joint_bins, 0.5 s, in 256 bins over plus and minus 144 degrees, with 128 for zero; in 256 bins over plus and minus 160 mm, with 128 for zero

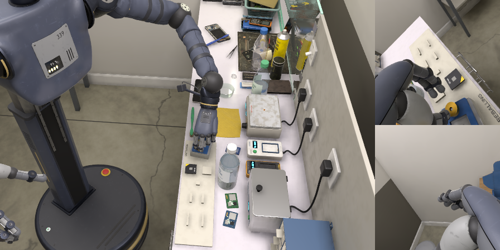R joints 59 105 -44 144 46 -63 140, 460 -372 500, 76 36 -54, 45 -89 3, 96, tips 15 -12 123, 21 106 124, 4 106 125, -13 107 122, -28 104 102. L joints 34 57 -58 98 85 -47 -43, 467 223 88, 0 0 -100, -39 92 0, 27, tips 14 -26 124, 24 -68 125, 6 -68 125, -10 -41 65, -22 -39 59. Torso joints 778. Base. Camera 896 -499 1097, -38 56 -74, 83 56 1

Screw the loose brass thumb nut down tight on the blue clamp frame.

128 128 128 128 128 128 128 255 128 128 128 128 128 128 128 128 128 128 128 128 128 128 128 114 126 139 140 84 124 187 71 128 128 128 128 128 128 128 128 128 128 128 128 128 128 128 128 128 128 128
